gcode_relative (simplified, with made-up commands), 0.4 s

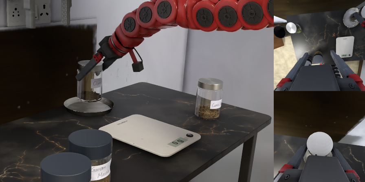R 862 -123 854, 70 4 -71, 6 -100 -1, 73. L 697 173 1054, 0 0 -100, 0 -100 0, 80. Camera 39 737 1180, 57 -76 -30, -79 -61 6

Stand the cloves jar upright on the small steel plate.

T1 G91 G1 X-0.1 Y-0.1 Z-1.9 A0.0 B0.0 C0.0 S56.0
T2 G91 G1 X0.3 Y-0.2 Z-1.4
